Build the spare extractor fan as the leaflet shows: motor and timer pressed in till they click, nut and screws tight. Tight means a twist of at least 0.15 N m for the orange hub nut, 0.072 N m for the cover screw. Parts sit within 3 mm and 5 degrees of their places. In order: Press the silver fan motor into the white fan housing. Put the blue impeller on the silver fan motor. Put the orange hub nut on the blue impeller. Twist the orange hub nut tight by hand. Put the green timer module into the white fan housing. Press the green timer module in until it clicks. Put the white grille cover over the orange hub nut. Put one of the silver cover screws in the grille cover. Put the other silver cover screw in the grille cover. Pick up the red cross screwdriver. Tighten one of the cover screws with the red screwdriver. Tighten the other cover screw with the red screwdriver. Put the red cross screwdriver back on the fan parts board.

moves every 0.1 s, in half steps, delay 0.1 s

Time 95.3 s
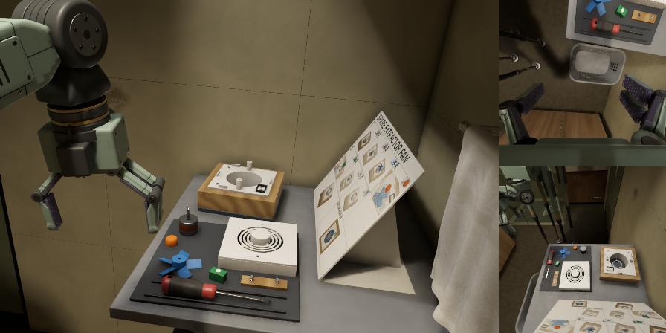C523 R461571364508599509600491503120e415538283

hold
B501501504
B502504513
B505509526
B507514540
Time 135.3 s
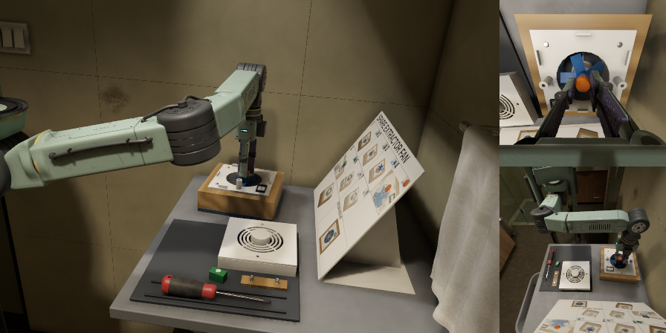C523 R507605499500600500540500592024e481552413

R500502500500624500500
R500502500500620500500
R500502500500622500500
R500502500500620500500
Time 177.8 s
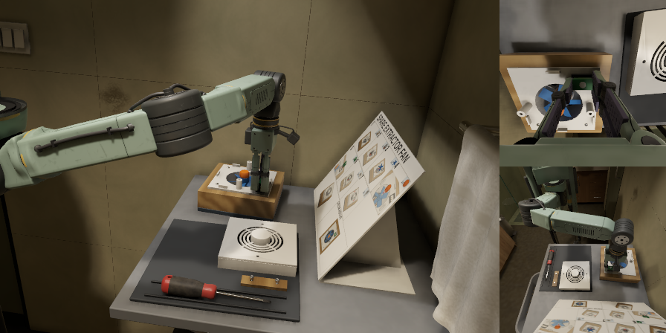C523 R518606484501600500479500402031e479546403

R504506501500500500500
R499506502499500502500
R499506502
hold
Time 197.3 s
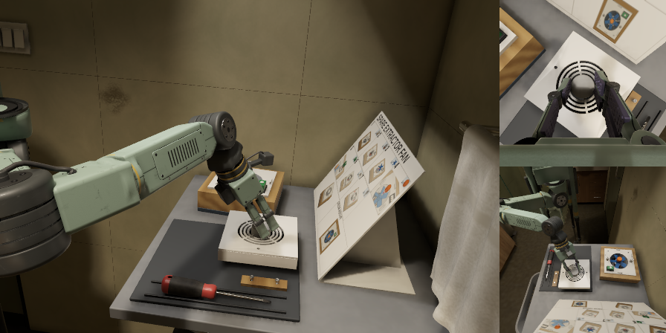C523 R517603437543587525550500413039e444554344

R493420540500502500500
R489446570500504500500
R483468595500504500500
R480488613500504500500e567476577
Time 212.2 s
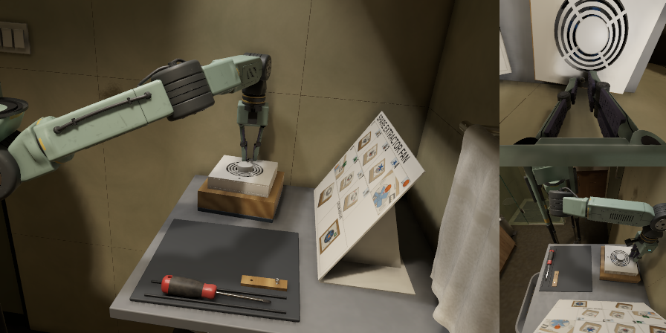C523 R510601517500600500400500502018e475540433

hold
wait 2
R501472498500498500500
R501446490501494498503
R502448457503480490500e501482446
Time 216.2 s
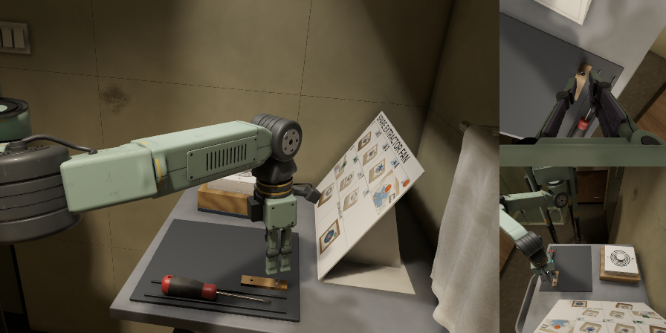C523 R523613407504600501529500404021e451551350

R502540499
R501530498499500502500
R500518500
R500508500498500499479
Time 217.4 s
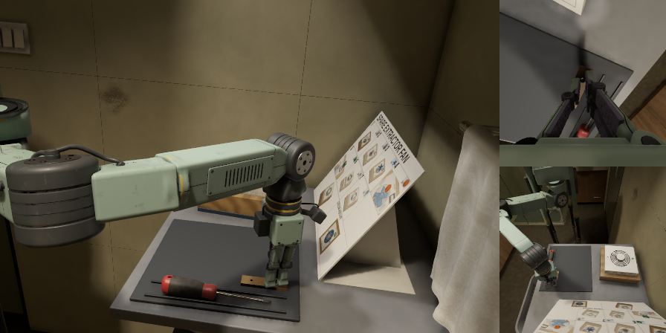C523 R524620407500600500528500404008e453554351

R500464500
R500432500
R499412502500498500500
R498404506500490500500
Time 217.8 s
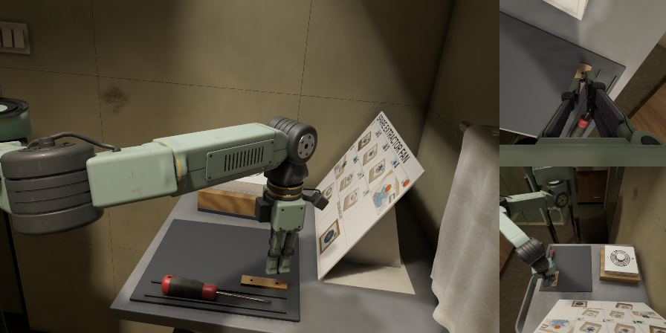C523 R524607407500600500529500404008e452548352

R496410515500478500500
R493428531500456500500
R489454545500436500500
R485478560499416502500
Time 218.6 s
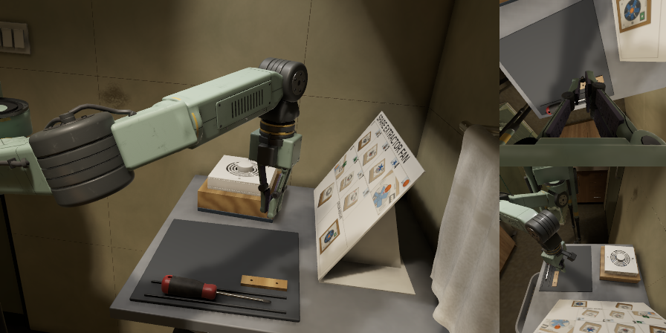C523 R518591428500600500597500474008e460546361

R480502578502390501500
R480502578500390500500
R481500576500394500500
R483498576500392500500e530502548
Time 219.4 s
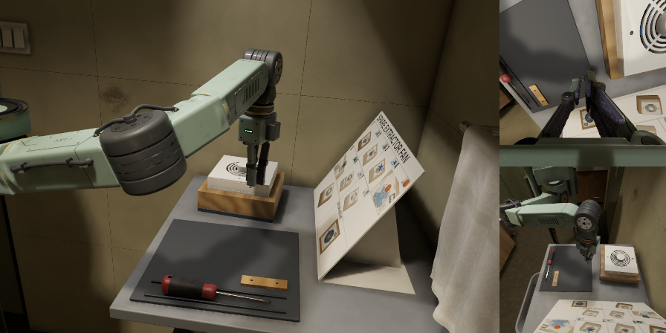C523 R511591458500600500535500593008e471549377

R481500576501392498500e520492555
R480500578501390498500e517484559
R480500578500390500500
R482504572500396500500
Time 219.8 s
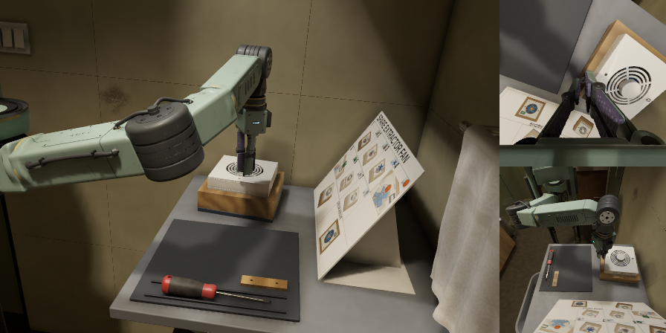C523 R507591474500600500459500591008e476549389

R484510564502408501500
R490520543502438499500
R496532520501472498500
R499524504
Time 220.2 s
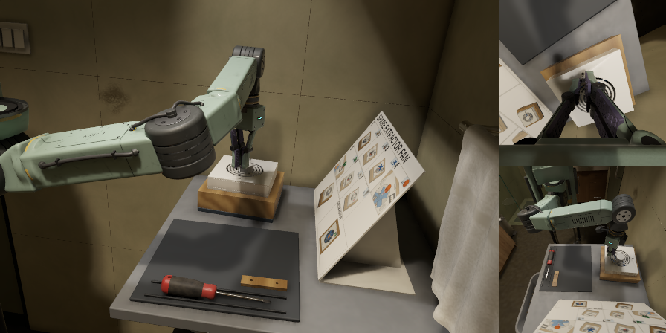C523 R504595485500600500417500556008e480553400

R500510500
hold
hold
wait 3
R500502500499498502500
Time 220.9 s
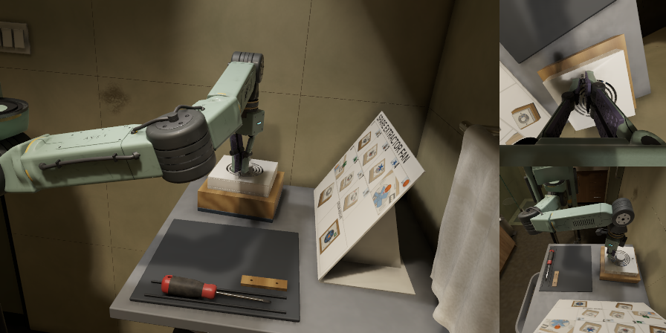C523 R504596485500600500417500556008e480554400

R501504498
R501508498
R501508498
R500510500
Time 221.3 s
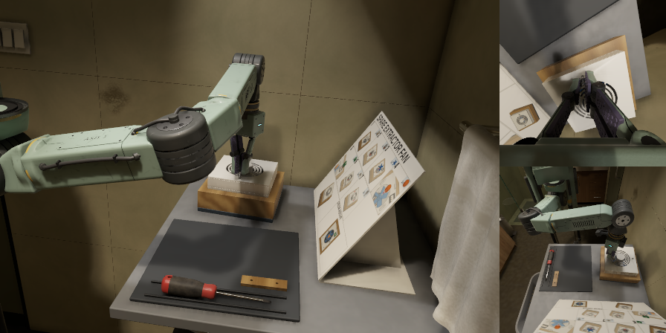C523 R504598485500600500417500555008e480555399

R500510500
R500510500
R500510500
R500510500
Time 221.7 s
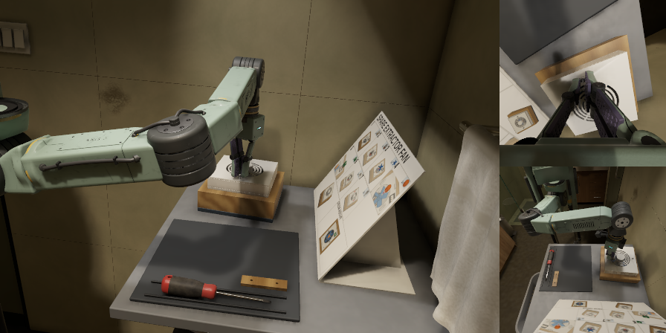C523 R504600485500600500417500555008e481556399

hold
hold
hold
R502500499500548500500
R503500497500598500500
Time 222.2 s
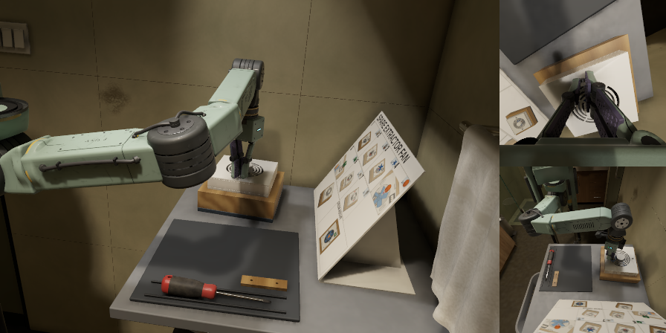C523 R504600485500600500417500555008e481556399

R504500495500620500500
R502500494498620499500
R500500494498622499500
R498500493500622500500
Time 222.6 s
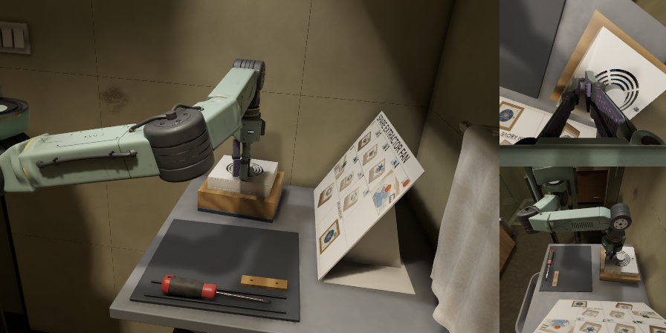C523 R505600484500600500488500599008e479551398

R498500493500620500500
R496500493500624500500
R495500495500622500500
R495500496499620502500
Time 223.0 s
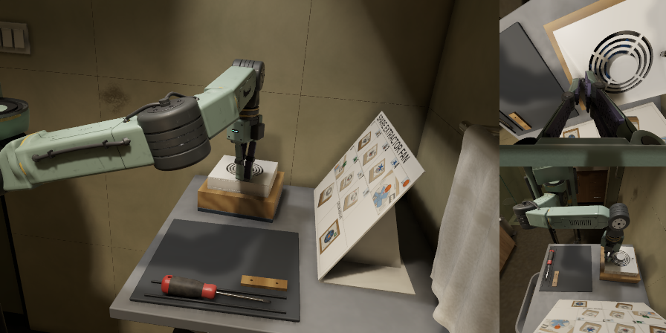C523 R505600482500600500560500580008e478547396

R492500498499622502500e494486498
R492500498500622500500e498494499
R492500500500624500500e496490499
R493500502500622500500e500500500
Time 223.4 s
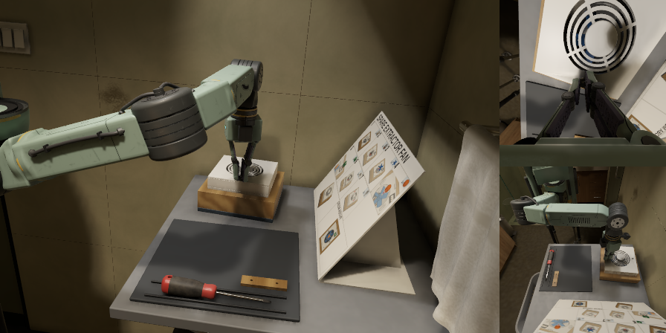C523 R503600482500600500600500506007e476544396

R493500502500622500500
R495500505500620500500e504510501
R496500505500622500500
R496500505499624502500e503504505
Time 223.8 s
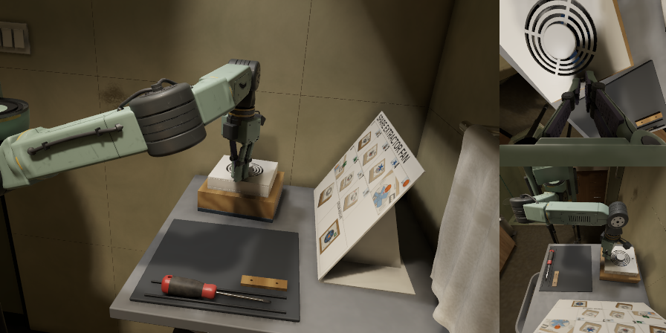C523 R502600483501600500560499420007e476543396

R498500506500620500500e503506505
R500500506500622500500
R500500506500622500500e503504505
R502500507500622500500e503506503
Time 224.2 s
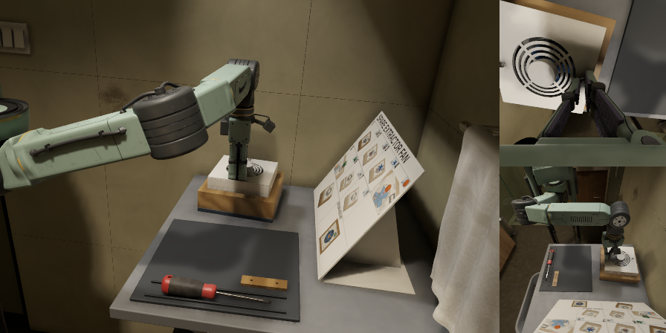C523 R502600484500600500479500402007e477543398

R505500505500622500500
R505500504500622500500e501500504
R505500504501620498500e502504501
R506500502500612500500
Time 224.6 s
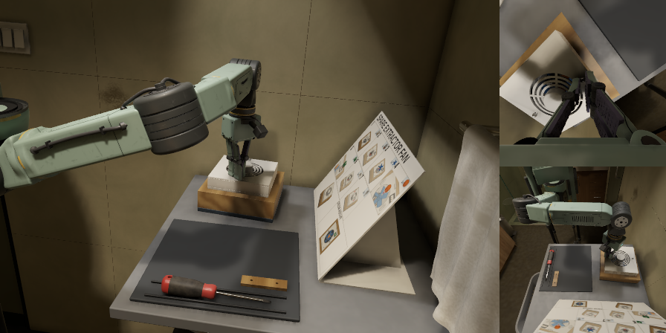C523 R503600485500600500411500454007e477544399

R504500501500572500500
hold
R500500500501504498500
hold
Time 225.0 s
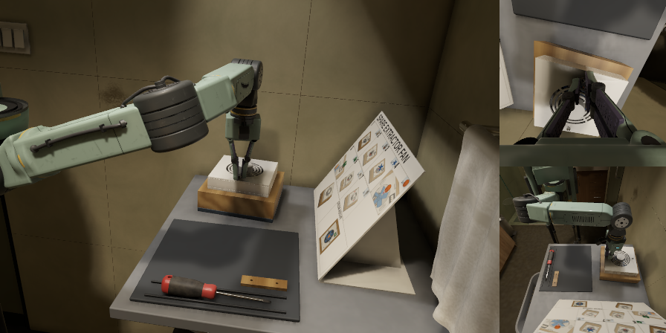C523 R503601485500600500400500494007e476542399

hold
R500500500500500500510
hold
hold
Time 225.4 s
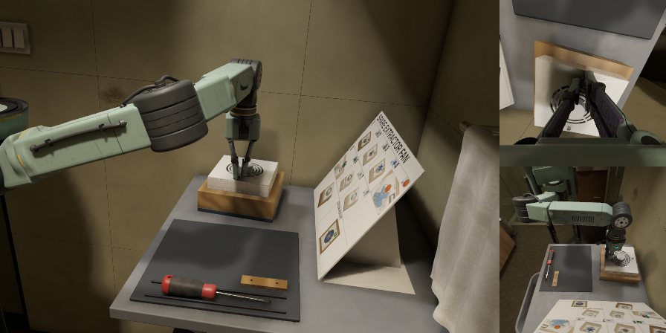C523 R503600485500600500400500495012e476542399

hold
hold
hold
R500474500
R499450496500494500528
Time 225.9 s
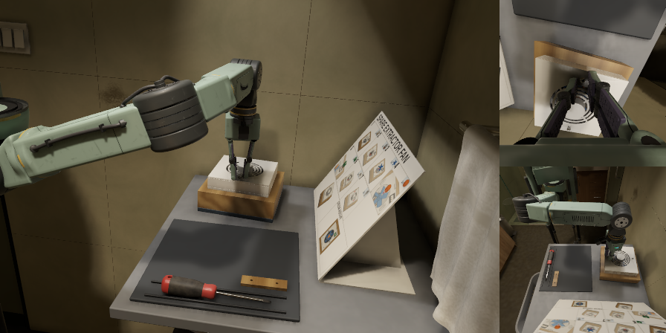C523 R503600485500600500400500495018e476541399

R492448477501466498500
R486466454501436496500
R481486434502410494500
R478498425500396492500e485534415
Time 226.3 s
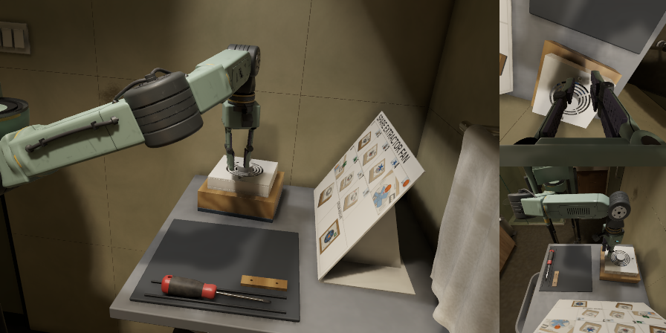C523 R502592480502600501404502472031e474539394

R475506420498386491500
R476506424496388491500
R474506422495386488500
R474506422495388488500
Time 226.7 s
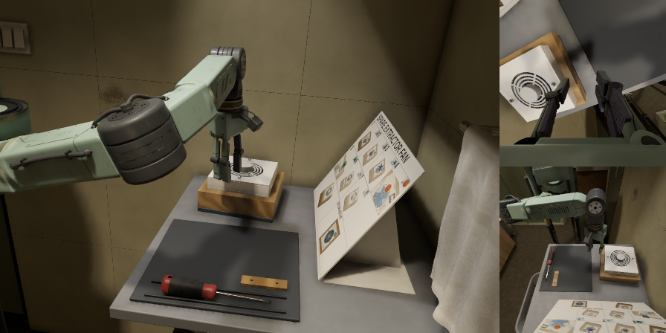C523 R496592463508600504460507408046e468548372

R475506420493386488500
R476506423489388487500e453534422
R474506422487388486500e444522426
R474506422487388486500e441530429
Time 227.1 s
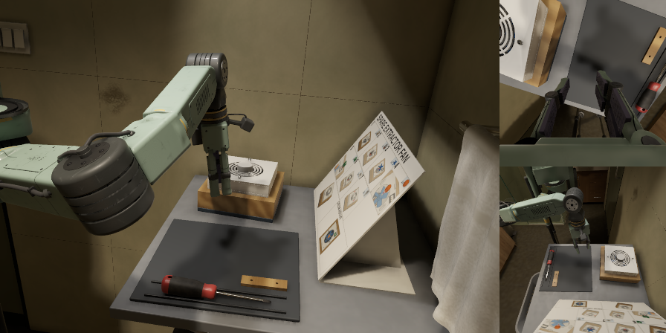C523 R492593448513599507530503405046e461555359

R475506420486388484500e427520427
R476506423484390483500e425522433
R474506422482390482500
R474506422482388482500e417538441
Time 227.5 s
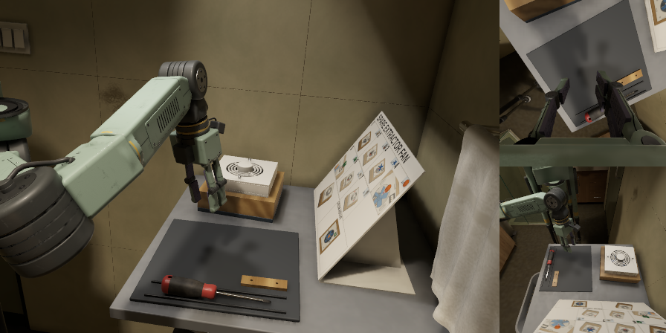C523 R486594432518598510588488454046e447560344

R475506420480388482500e411536446
R474504422479390479500
R477506421477390479500
R478506423475394478500
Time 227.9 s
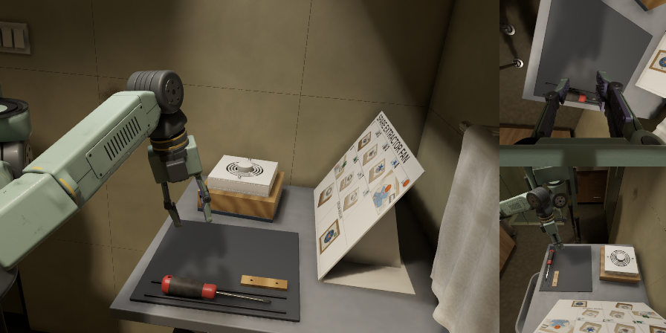C523 R481595416523596513591474533046e429570333

R476506423474392476500
R476506424474396476500
R479506436476412481500e422534488
R485504456481436486500e429490488
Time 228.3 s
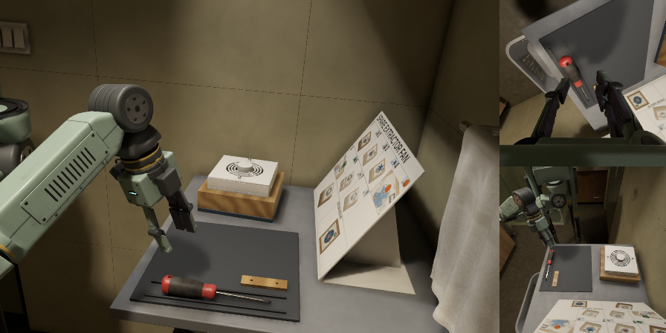C523 R475596398529594517530474592046e409588328

R492502477488466492500e455478491
R498500491495488496500e484488498
hold
hold
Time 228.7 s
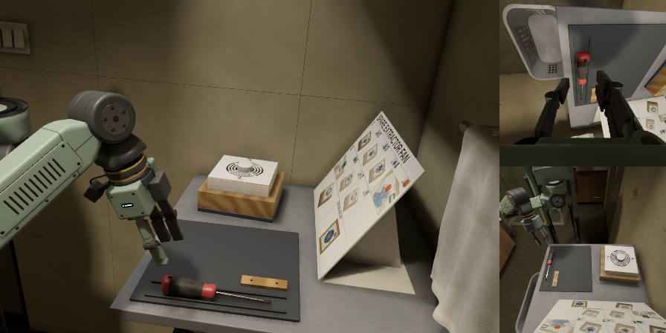C523 R474597394530594517508480598046e403585326

hold
hold
hold
R507510504496500507500e509468498
R514524508491500516500e521438498
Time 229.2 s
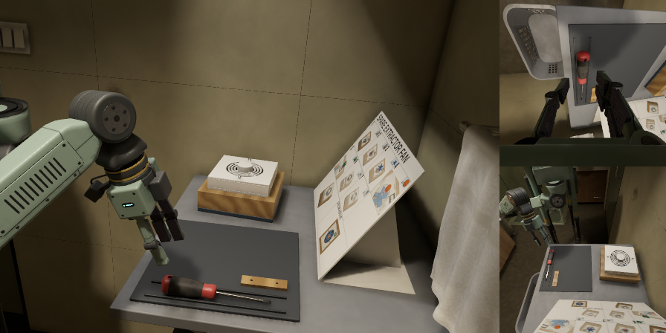C523 R474597394530594516508481598046e403585326

R527542514486498527500e546400505
R534556518482498534500e579406516
R535560516480500534500
R529558515484500527500
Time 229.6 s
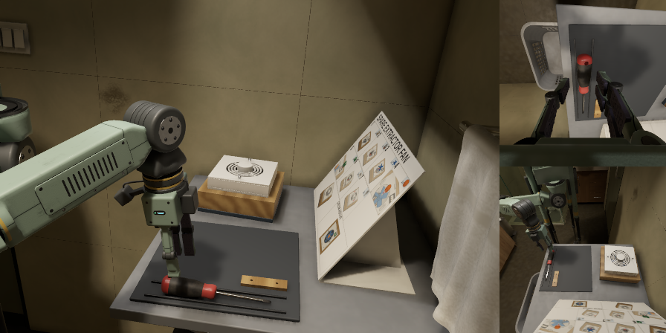C523 R480606397509599506510493599046e413568328

R516554509492500514500
R505550504
R500542500
R500532500
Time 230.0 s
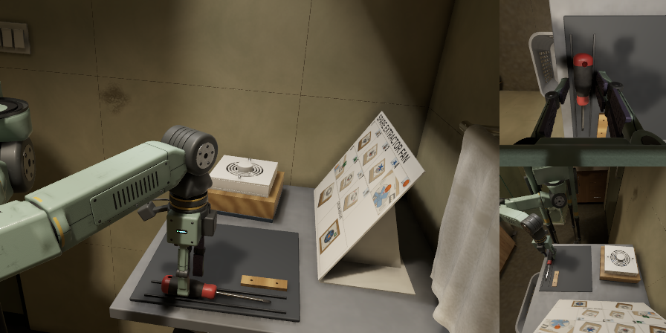C523 R483618398499600500510500599046e424567331

R500518500
R500506500500500500474
hold
hold
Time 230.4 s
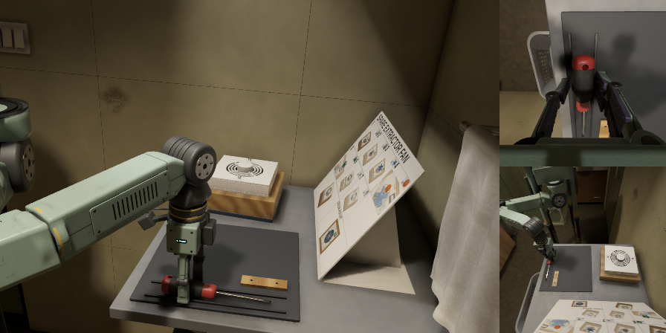C523 R483621398500600500511500599038e424570331

hold
hold
hold
hold
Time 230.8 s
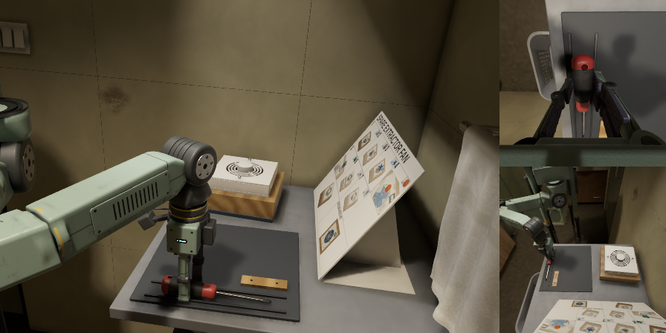C523 R483621398500600500511500599032e424570331

hold
R499488502
R501474504500502500500
R504450516500508500500
R506432531500518500500
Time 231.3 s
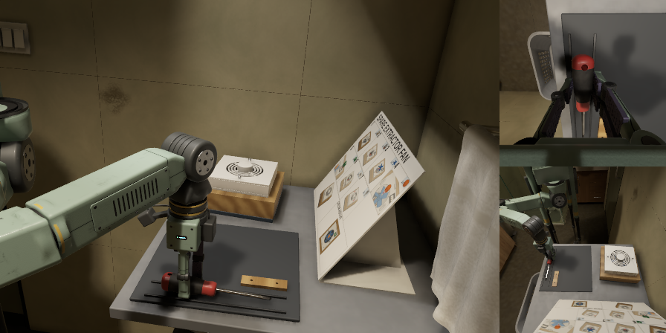C523 R483618399500600500511500599032e424569331

R512418553499532502500
R518416576501542504500
R520426591502550507500
R522432600506556510500
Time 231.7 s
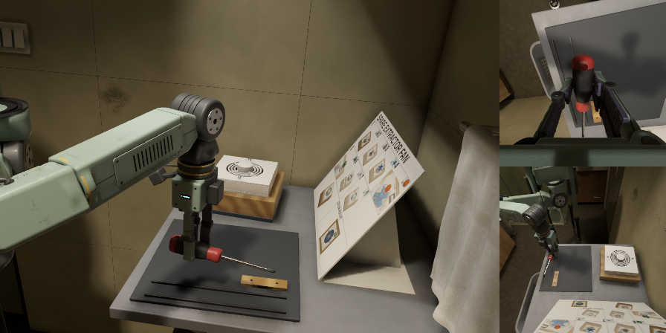C523 R485603409498600500531500595032e434557337

R520438604509558513500
R522442604513560514500
R523448608518562516500e546462557
R524452613524564519500e540472551
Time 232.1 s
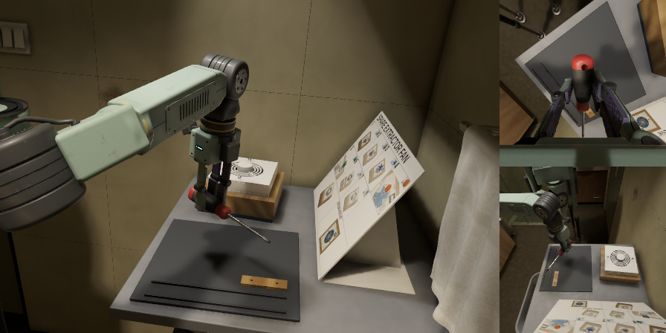C523 R490588433490599510571500571032e451543353

R523456610530562519500
R525454611535562516500
R527450611542564514500
R525450609545562509500
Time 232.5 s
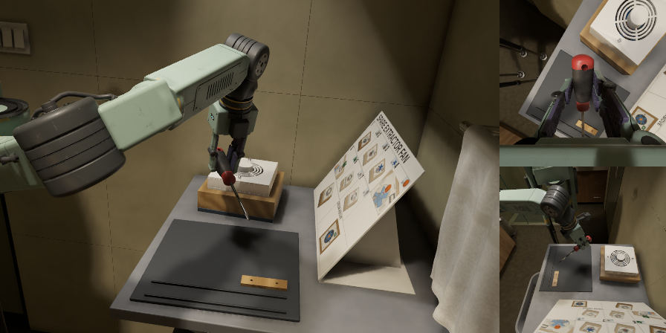C523 R495578456487593536594501533032e457541360

R527448610551562504500
R527448610556562501500
R528452606560560494500e490508485
R530456600560560488500e493506488
